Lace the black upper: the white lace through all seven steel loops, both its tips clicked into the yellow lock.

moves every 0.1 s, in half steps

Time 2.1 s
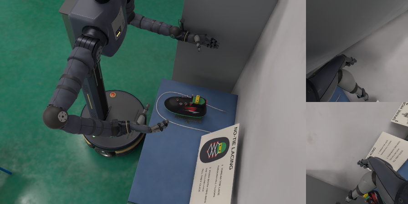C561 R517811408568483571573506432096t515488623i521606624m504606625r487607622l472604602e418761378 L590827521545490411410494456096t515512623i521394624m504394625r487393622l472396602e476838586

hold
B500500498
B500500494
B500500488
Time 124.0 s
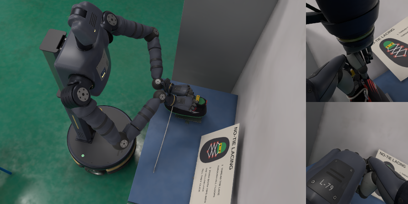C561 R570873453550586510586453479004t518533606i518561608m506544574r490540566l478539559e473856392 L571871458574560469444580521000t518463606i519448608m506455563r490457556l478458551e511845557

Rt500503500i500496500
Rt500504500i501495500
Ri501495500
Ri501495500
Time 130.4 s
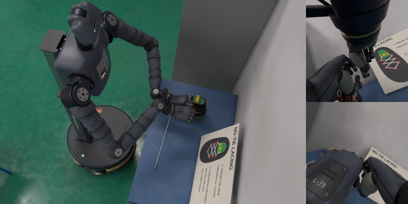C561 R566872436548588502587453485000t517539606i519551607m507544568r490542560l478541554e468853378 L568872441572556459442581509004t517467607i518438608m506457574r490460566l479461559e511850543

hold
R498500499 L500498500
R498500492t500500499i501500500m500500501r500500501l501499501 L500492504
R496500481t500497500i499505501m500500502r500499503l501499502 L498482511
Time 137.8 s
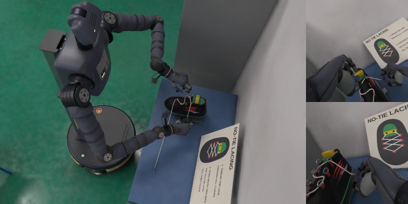C561 R565891439541554574591481463000t518537606i519553608m507544567r490542560l479540554e455857374 L557853462539587469416547527004t517467607i518438608m506457574r490460566l479461559e518829565

R488492459467504503500i501497498
R483492452468504501500i501496498
R481490448470502502500i501497498r500500499l500501499
R479490447470502502500
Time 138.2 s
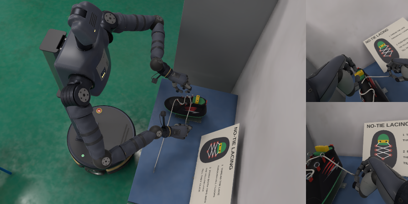C561 R562890429541571557591475466000t518537606i519553608m507544567r490542560l479540554e453850365 L557853462539587469416547527004t517467607i518438608m506457574r490460566l479461559e518829565

R482492446473502502500
R482498443477502502500l500500501e488464464
R480504438483500504500r500500501e486462463
R480508435490498505500
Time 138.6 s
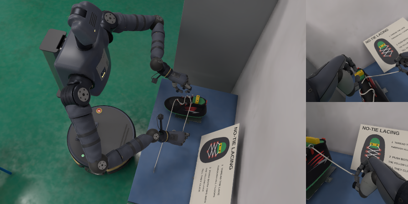C561 R557889415540582541591470470000t518537606i519553608m507544567r490542559l478541554e450843357 L557853462539587469416547527004t517467607i518438608m506457574r490460566l479461559e518829565

R478514434494498506500m499500501
R480514431497498505500
R479516432498498506500
R480514435497500505500
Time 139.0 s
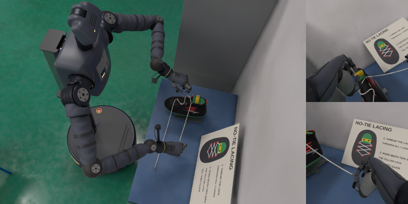C561 R552893400536585539592473473000t518537606i519553608m506544568r490542560l478541555e444836351 L557853462539587469416547527004t517467607i518438608m506457574r490460566l479461559e518829565

R481514440497500505500
R486510455
R490506470498498503500
R495502485
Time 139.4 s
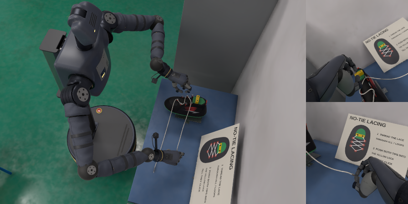C561 R549895390533586538593476474000t518537606i519553608m506544568r490542560l478541555e441831347 L557853462539587469416547527004t517467607i518438608m506457574r490460566l479461559e518829565

hold
hold
hold
hold
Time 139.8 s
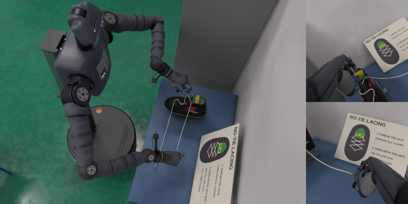C561 R548895389533587537593476474000t518537606i519553608m506544568r490542560l478541555e441830347 L557853462539587469416547527004t517467607i518438608m506457574r490460566l479461559e518829565

hold
hold
hold
hold
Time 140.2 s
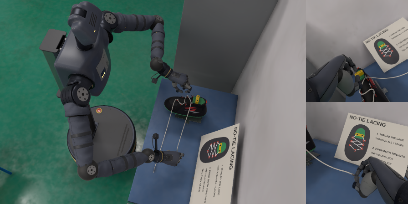C561 R549895389533587537593476474000t518537606i519553608m506544568r490542560l478541555e441831347 L557853462539587469416547527004t517467607i518438608m506457574r490460566l479461559e518829565

hold
hold
hold
hold
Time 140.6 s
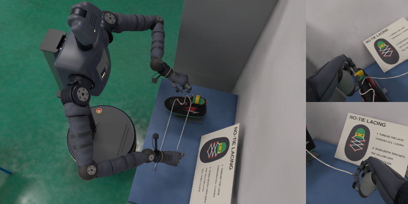C561 R549895389533587538593476474000t518537606i519553608m506544568r490542560l478541555e441831347 L557853462539587469416547527004t517467607i518438608m506457574r490460566l479461559e518829565

hold
R500508507496500502500
R502516515491500506500
R503528528485500512500
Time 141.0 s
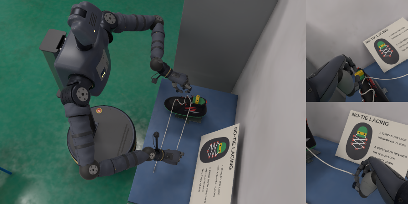C561 R549898391530589534594478475000t518537606i519553608m506544568r490542560l478541555e443831348 L557853462539587469416547527004t517467607i518438608m506457574r490460566l479461559e518829565

R504536535479498518500e547504516
R504540538478498519500e551504521
R505538534480498516500t501503499i500497499e546510525
R502534527485500512500i500498499
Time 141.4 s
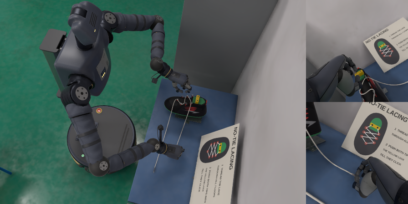C561 R549906398517596520597487479000t518537606i519553608m506544568r490542560l478541555e453833352 L557853462539587469416547527004t517467607i518438608m506457574r490460566l479461559e518829565

R501528517490500508500
R501520510492500505500
R500514504t500502499
R500506504499500502500t500501500i500499500
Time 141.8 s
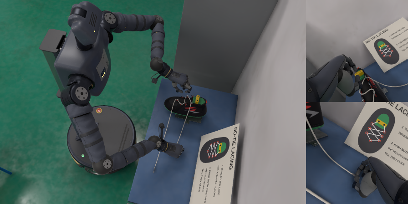C561 R549910400515598516597489479000t518538606i519553608m506544568r490542560l478541555e456836355 L557853462539587469416547527004t517467607i518438608m506457574r490460566l479461559e518829565

Rt500499500i500501500
Rt500497500i500502500
Rt500496500i500504500
Rt500495501i499505500
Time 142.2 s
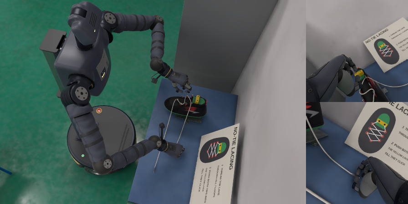C561 R549910400514598516597490479000t518535606i519556609m506544568r490542560l478541555e457836355 L557853462539587469416547527004t517467607i518438608m506457574r490460566l479461559e518829565

Rt500493501i499507500m500500502r500500502l500500502
Rt500492501m500499504
Rt499493501m500500505r500500503
Rt499494501m500499503l500500502
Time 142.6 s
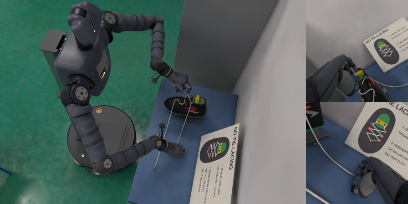C561 R549910400514598516597490479009t518529606i518562609m506543572r490542563l478541556e457836355 L557853462539587469416547527004t517467607i518438608m506457574r490460566l479461559e518829565

Ri500500499m500500502r500500502
R498498499498500499500m500500502r500500502
R498492496499500497500t500499501
R493484488499500494500t500500501m500501501r500499501l501499501
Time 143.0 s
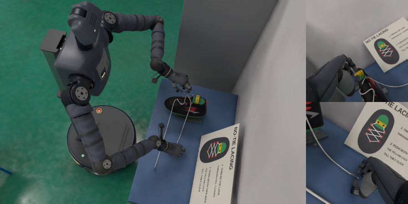C561 R549909400515598516597489479012t517526607i518562608m506543574r490542565l478541558e456835355 L557853462539587469416547527004t517467607i518438608m506457574r490460566l479461559e518829565

R486478481498498492500t500505499r500499501
R473478468499498490500t500506499
R461482454501498491500l500499501
R451488443501498491500t500502500
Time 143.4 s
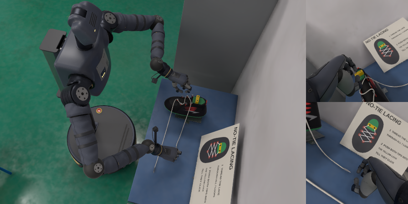C561 R542905392521596515596482481006t517532606i518562608m506544574r490541566l479539559e447833350 L557853462539587469416547527004t517467607i518438608m506457574r490460566l479461559e518829565

R449488439502496489500
R446488440502496489500
R446488440499496490500
R447490438499496490500
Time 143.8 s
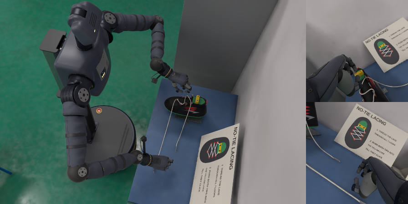C561 R531902378529595516595474483006t517532606i518562608m506544574r490540566l478539560e431827344 L557853462539587469416547527004t517467607i518438608m506457574r490460566l479461559e518829565

R447490438502496489500e437466484
R448490441502498489500
R453490444501498491500
R463494458500498493500
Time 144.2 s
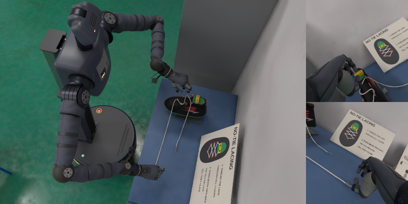C561 R520900366535592517593467485006t517532606i518562608m506544574r490540566l478539560e418820342 L557853462539587469416547527004t517467607i518438608m506457574r490460566l479461559e518829565

R476496471500498496500
R490498486
hold
R500500500498500499500
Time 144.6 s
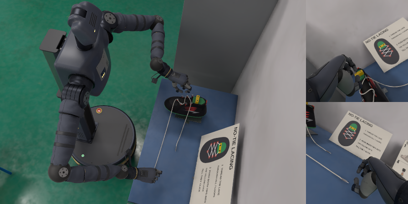C561 R518899363536592517593466486006t517532606i518562608m506544574r490540566l478539560e413820342 L557853462539587469416547527004t517467607i518438608m506457574r490460566l479461559e518829565

hold
hold
R503508507503502507500
R504518512505504515500
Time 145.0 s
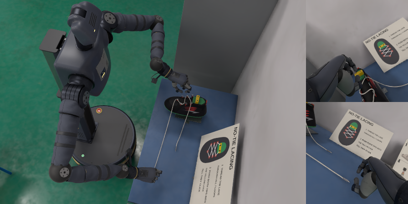C561 R518901364534592518594469484006t517532606i518562608m506544574r490540566l478539560e414820342 L557853462539587469416547527004t517467607i518438608m506457574r490460566l479461559e518829565

R504524512502506523500
R503532514503508528500
R501532510504506524500
R498528506503502518500
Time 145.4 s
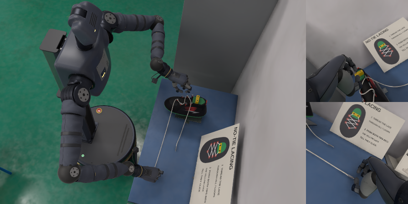C561 R518908367518596519597486480006t517532606i518562608m506544574r490540566l478539560e424817340 L557853462539587469416547527004t517467607i518438608m506457574r490460566l479461559e518829565

R498522503
R501514503501500503500
R499510502
R499506502
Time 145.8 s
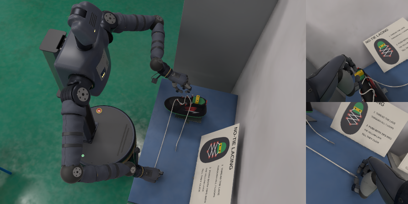C561 R518910367515597520597489480006t517532606i518562608m506544574r490540566l478539560e427818341 L557853462539587469416547527004t517467607i518438608m506457574r490460566l479461559e518829565

hold
R502504501
R502504501t500502501i500496500
Rt500503501i500495500
hold
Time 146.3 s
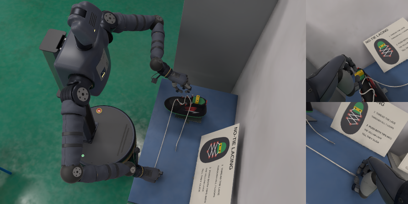C561 R518910367515597520597489480002t517534605i518559608m506544574r490540566l478539560e427818341 L557853462539587469416547527004t517467607i518438608m506457574r490460566l479461559e518829565

Rt500503501i501495500
Ri501495500
Ri501495500
Rt500502501i500496500
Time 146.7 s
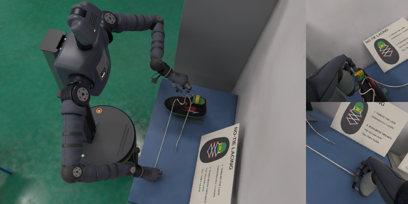C561 R518910367515597520597489480000t518537605i519554608m506544574r490540566l478539560e427818341 L557853462539587469416547527004t517467607i518438608m506457574r490460566l479461559e518829565

Rt500502501
Rt500498500i500499499
Rt500501499i501497497m500500499r500500499l501500499
Rt500503498i501495496m500500497r500500497l501500497
